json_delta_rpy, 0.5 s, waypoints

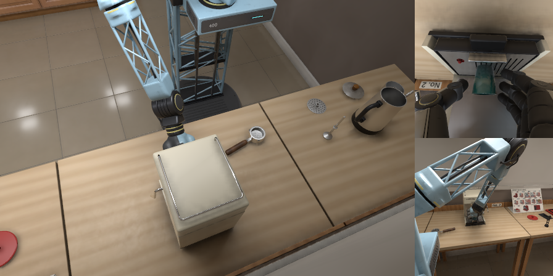R 712 -341 91, 76 1 -66, 0 100 1, 67, tips 0 -46 176, 30 44 178, 0 44 178, -30 44 178. Base. Camera 1026 -452 958, -45 23 -86, 35 93 6

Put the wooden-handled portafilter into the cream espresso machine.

{"arm": {"position": {"x": -55.8, "y": 0.4, "z": 20.6}, "rotation": {"roll": 0.0, "pitch": -0.8, "yaw": 0.0}, "grip": 0.43, "thumb": {"thumb_x": 0.0, "thumb_y": 1.8, "thumb_z": 0.0}, "index": {"index_x": 0.0, "index_y": -0.9, "index_z": 0.0}, "middle": {"middle_x": 0.0, "middle_y": -2.0, "middle_z": 0.0}, "ring": {"ring_x": 0.0, "ring_y": -1.9, "ring_z": 0.0}}, "base": {"forward": -0.3, "left": 0.0, "turn_left": 0.0}}
